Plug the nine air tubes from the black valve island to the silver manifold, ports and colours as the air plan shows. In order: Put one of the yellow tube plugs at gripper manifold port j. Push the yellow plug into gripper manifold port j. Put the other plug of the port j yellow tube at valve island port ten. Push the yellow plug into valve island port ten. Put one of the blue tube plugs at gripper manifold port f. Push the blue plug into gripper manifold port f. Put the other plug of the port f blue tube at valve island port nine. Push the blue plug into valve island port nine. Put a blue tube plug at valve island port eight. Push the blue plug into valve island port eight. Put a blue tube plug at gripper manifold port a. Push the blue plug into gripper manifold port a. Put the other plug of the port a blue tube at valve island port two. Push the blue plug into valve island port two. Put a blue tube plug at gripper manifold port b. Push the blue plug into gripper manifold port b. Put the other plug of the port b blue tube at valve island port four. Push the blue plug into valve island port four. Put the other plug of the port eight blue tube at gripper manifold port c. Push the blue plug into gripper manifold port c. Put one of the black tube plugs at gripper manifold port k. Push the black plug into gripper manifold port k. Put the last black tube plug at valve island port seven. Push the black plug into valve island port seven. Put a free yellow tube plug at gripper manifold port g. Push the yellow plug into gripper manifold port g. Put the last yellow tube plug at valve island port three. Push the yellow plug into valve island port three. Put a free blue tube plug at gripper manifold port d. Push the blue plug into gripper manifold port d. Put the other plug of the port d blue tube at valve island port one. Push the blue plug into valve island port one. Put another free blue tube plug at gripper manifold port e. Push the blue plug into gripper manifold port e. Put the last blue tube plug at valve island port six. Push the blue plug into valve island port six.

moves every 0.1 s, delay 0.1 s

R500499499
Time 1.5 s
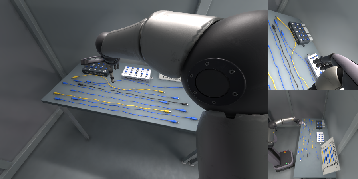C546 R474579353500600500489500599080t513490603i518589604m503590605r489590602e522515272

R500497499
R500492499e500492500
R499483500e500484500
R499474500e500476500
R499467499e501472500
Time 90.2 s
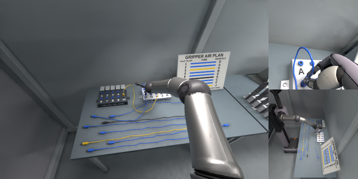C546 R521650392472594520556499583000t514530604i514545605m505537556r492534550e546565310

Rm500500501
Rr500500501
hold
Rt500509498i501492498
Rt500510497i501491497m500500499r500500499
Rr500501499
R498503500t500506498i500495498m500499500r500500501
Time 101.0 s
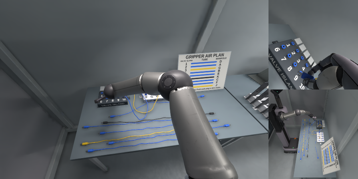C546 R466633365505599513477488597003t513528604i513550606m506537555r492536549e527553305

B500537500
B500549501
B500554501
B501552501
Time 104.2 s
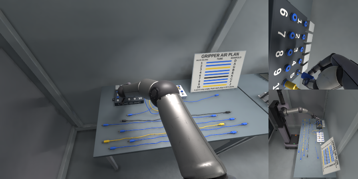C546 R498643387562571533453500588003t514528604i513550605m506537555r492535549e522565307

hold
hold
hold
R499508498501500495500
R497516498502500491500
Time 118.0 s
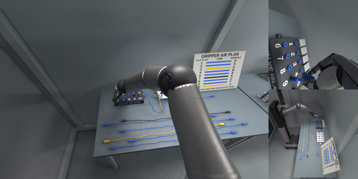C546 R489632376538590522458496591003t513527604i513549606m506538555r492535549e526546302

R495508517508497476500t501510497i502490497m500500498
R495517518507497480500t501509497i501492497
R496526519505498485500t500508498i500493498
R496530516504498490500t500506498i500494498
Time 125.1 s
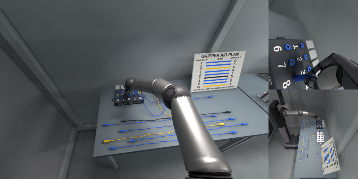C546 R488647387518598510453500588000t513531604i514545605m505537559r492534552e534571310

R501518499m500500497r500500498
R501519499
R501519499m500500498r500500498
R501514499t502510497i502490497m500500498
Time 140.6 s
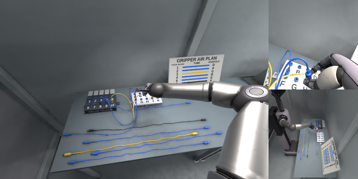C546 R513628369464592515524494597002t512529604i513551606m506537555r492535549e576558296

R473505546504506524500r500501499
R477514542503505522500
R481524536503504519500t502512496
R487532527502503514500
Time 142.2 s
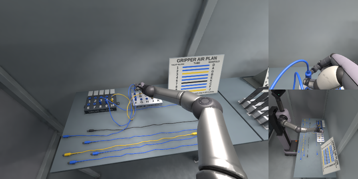C546 R500644392433571523533500594002t513529605i513551605m506537555r492535549e563582305

R499500499
R498507498500500501500
R498515497500500503500
R498516497
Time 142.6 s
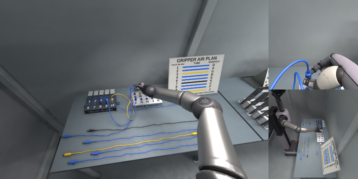C546 R500645392433570523533500594002t513529605i513551605m506537555r492535549e562584305

hold
hold
R499501499
hold
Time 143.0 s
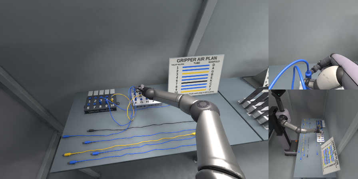C546 R500648392431569523533501594002t513529605i513551605m506537555r492535549e562586305

hold
hold
hold
R499500499
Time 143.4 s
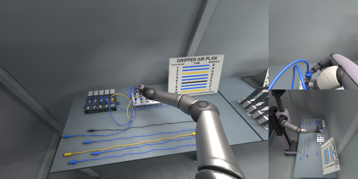C546 R500649392431569523533501594002t513529605i513551605m506537555r492535549e562587305

R499501499
hold
R499502499
R499502499
R499503499
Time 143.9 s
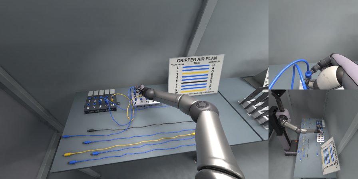C546 R500649392431569523533501594002t513529605i513551605m506537555r492535549e562587305

R499503499
R499505499
R499505499
R499505499
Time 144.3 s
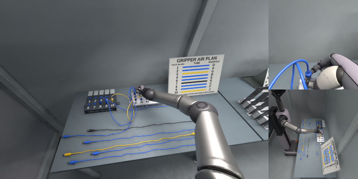C546 R500650392431569523533501594002t513529605i514551605m506537555r492535549e562588305

Rt500507498
Rt500508497i500493498
Rt500510497i501492498m500501499r500500499
Rt500510497i501490497m500501498r500501498
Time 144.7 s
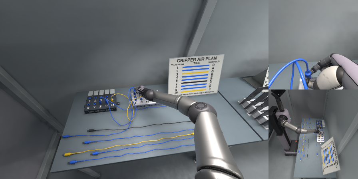C546 R500651392431569524533501594002t514529604i513551605m506537555r492535549e561589305

Rt500511496i502489496
Rt500512496i502487496
hold
Rt500515494i502485494
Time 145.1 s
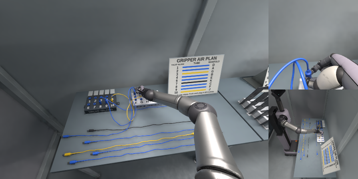C546 R500651392431569524533501594002t514530604i514551605m506538553r492536547e561589305

Rt501520492i503479491
Rt501521491
R500503499
R500505499i504479491
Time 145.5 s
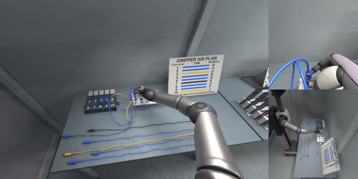C546 R500651392431569524533501594001t513530604i513551605m506538553r492536547e561589305

R500506498
R500507498
hold
hold
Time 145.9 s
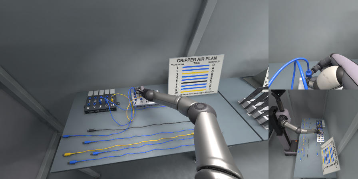C546 R500652392431569524533501594001t513530604i513551605m506538553r492536547e561590305

hold
R499502499t501515494i503485494
R499500499499500499500t500504499i501495499
R498497499497500494500t500499500i500501500
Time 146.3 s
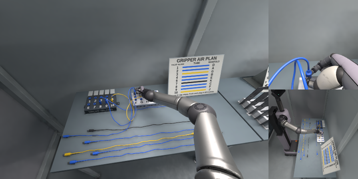C546 R500652392431569524533501594001t514530604i513551605m506538553r492536547e561590305

R497494500495500488500t500498500i499502500e486474509
R496491501494500483500t500497500i499503500e478464511
R496488501494500480500
R497487501494500479500
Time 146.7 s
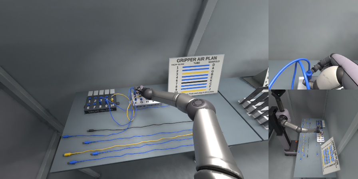C546 R500651392439577520533502594006t514527604i513554606m506538553r492536547e556581307

R498487501494500478500t500498500m500499503r500499503
R497487501493500478500t499498500r500499504
R496488501493500479500t499498500m500499506r500499504
R497491500495500485500r500499504
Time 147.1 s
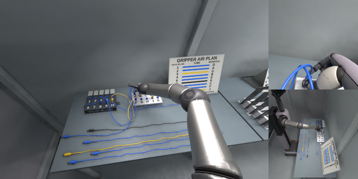C546 R500648392458590515534500594008t513525604i513555606m506537556r492535550e547572309

Rr500499504
Rm499501503
R499498499m499500502r500499502
hold
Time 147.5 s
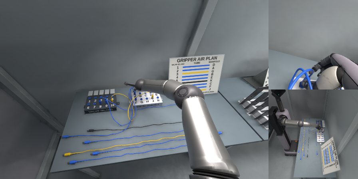C546 R500647392467594512534500594009t513525604i513555606m506537560r492534554e544571309

Rm500500501
Rt500503500i501494500m500500501
Rt500504500
Ri501493499
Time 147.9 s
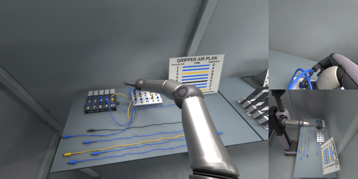C546 R500647392468594512534500594006t513526604i513553606m505537562r492534555e544571309

Rt500504500
Rt499500500
Rt500504499i500495499m500500499r500500499
Rt500501500i499500500m500500501r500500501
Rt500505499i500496499m500500499r500500499
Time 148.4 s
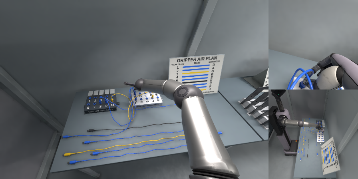C546 R500647392468594512534500594000t513530604i514546605m505537562r492534555e544571309

Rt501508498i501494498m500500497r500500498
Rt500504499i500497499m500500497
Rt501505499i501496499m500500497r500500497
Rm500500497
R500500499r500500498
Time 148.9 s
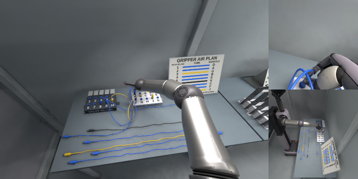C546 R500647392468594512534500594000t513531604i514546605m505537559r492534552e544571309

R499502499m500500497r500501498
R499504499t500504499
R499510499i500497499m500500499
R499515499m500500501
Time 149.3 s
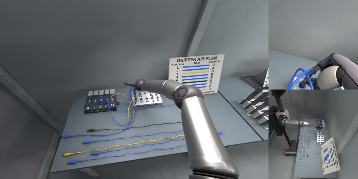C546 R500647393467594512534500594000t513531604i514546605m505537556r492535550e544571310

R499518499
R499519498r500500501
R499518499
hold
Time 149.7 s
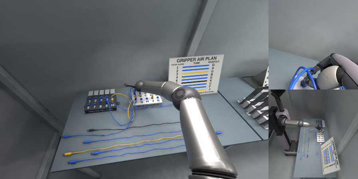C546 R499649393467594513534499594000t514531604i514546605m505537557r492535550e543573311

R499510499t499505499i500496499
R499506499t499506498m500500499r500500499
R499505499i501495498
Rt499505499i501496499
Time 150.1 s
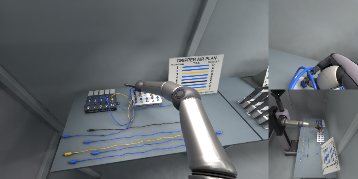C546 R499649393467594513533499594000t514531604i514546605m505537556r492535550e543574311

Rt499504499
Rt499506498i500495498
Rt499505498i500496498
Rt499504499i500497499
Rt499503499m500500501
R499503499t499501500i500501500m500500502r500500501
R500499499t499496500i499506500r500499504
R502489498t499493500i499509500m500500502r500499505
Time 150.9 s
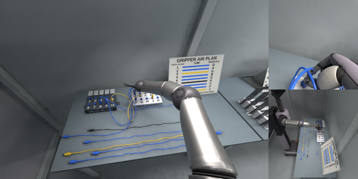C546 R499649393467594512533499594000t514531604i514546605m505537557r492535550e543573310

R504476497t499492500i499509501m500500502
R507458496500498502500t499493500m500500502
R509447491500496504500t500497500m500500502r500500501
R506449477501493507500m500500502
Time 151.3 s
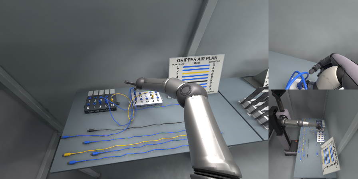C546 R501642392467594512533500594010t513523604i513555605m505537560r492534555e546569309

R502458459501491509500m500500502
R496472442501490510500e551472478
R492483431501490510500m500500501e553483476
R489491427501490509500m500500501e550494477
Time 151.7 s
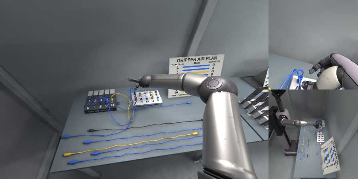C546 R501629378457590509523501597011t513523604i513556606m505537562r492534555e562557303

R488495429501490509500e545501478
R488496435501491508500e538505480
R490497444500493507500e530507483
R492498461500495505500
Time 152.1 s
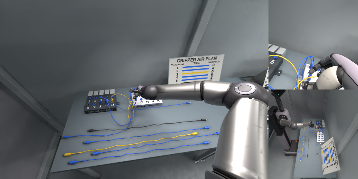C546 R498628358449586506514502599011t513523604i513556606m505537562r492534555e575558297

hold
R497499490
hold
hold
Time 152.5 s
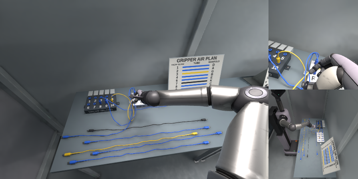C546 R497628352446584504512502599011t513523604i513556606m505537562r492534555e578558295

hold
hold
B500506500
B500516500
B500529500
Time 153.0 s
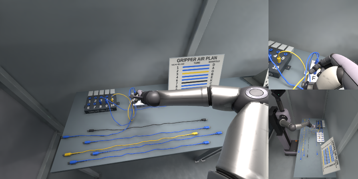C546 R496628352446584504512502599011t513523604i513556606m505537562r492534555e577558295

B501540500
B501550500
B501558500
B500564500
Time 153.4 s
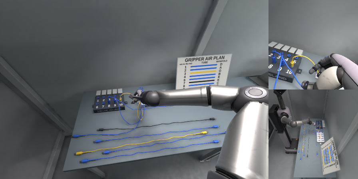C546 R496628352446584504512502599011t513523604i513556606m505537562r492534555e580558295

B501568500
B501570500
B501570500
B500567500
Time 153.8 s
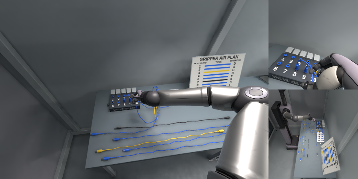C546 R497628352446584504512502599011t513523604i513556606m505537562r492534555e581558295

B501561500
B501554500
B501545500
B500535500
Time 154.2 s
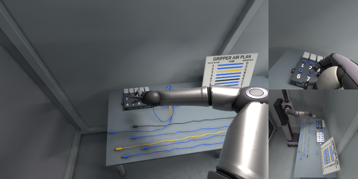C546 R497628352447584504512502599011t513523604i513556606m505537562r492534555e581558295

B500523500
B500511500
hold
hold
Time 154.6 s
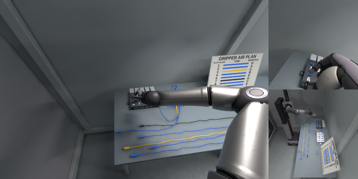C546 R497628352447584504512502599011t513523604i513556606m505537562r492534555e579558295

hold
hold
hold
R496506488500498502500
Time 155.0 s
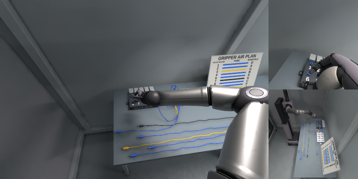C546 R497628352446584504512502599011t513523604i513556606m505537562r492534555e578558295

R494514476501495505500
R490524462501492507500
R488529452501490509500
R486533446501489510500
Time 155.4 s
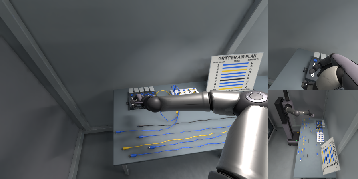C546 R495632345442582502507502600011t513523604i513556606m505537562r492534555e580562294

R485534445501489511500
R484537449501489511500
R483538457501490510500
R482539468501492508500
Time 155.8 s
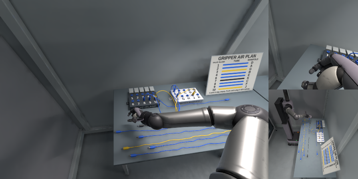C546 R491643330434575496495501600011t513523604i513556606m505537562r492534555e585575292

R482537478e494540500
R484533488
R487528494500499502500
R491518497
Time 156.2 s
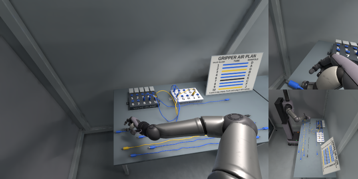C546 R486654323430571493489500599011t513523604i513556606m505537562r492534555e584587291

hold
hold
R499501499
hold
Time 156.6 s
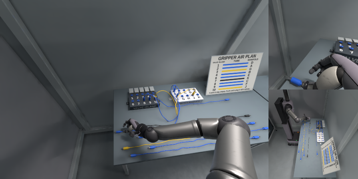C546 R484657322430571492489500599011t513523604i513556606m505537562r492534555e582591292

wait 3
R484505499
R471511498500499500500
R469518498
R476521499
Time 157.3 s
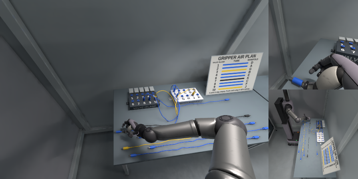C546 R479659322430571492489500599011t513523604i513556606m505537562r492534555e577594295

R487520499
R493517498501499500500
R495513498
R497511499
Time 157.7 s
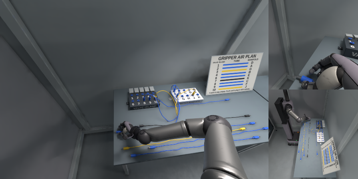C546 R475664322430571492488500599011t513523604i513556606m505537562r492534555e574598296

hold
hold
hold
hold
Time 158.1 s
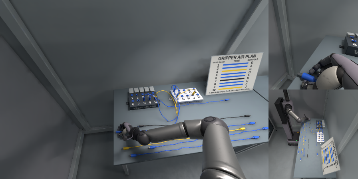C546 R475667322430571492487499599011t513523604i513556606m505537562r492534555e573600296

Rt499504500i500494500
R499500499
Rt499504500i500494500
Rt499504500i500493499
Rt499504500i501493500
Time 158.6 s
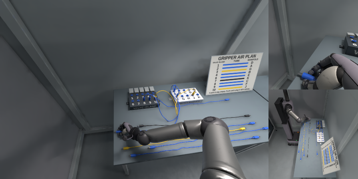C546 R475667322430571492487499599006t513526604i513551606m505537562r492534555e573600296

Rt500501500i501496499
Rt500506498i501493497m500500499r500500499
R499499499t500511496i502488494m500500497r500500497
R499491499500500498500t500514495i502487494
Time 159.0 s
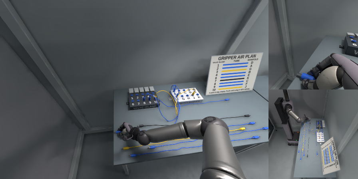C546 R475667322430571492487499599004t514526605i513548607m505537562r492534555e573600296

R501480500500500497500t500511497i502490496m500500497e503484504
R505465502502499492500t500507498i501494498m500500497r500500498e504468508
R509455504504497486500t501505498i501495498r500500498
R514452511506496480500m500500497r500500498
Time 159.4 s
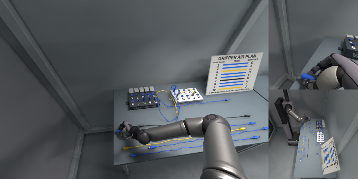C546 R475663322432572492487499599003t513527604i513548606m505537559r492534552e574596297

R517455518507495476500i501494498r500501498
R519460525508495474500t501508498i501493498m500500498
R520463530508495474500t501509498i501492497m500500498r500501498
R521465533508495474500t501510498i501490497m500500498
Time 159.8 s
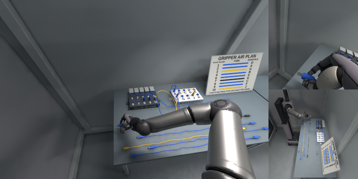C546 R481649327449586495482496598004t513526604i514548605m505537556r492534550e572577301

R521466535508495474500t501511497i502489496r500501498e478440499
R521467536508495474500t501512496i502488495m500501498e476444496
R520468537509495474500e472449495
R518471538509495474500r500501499e470454495
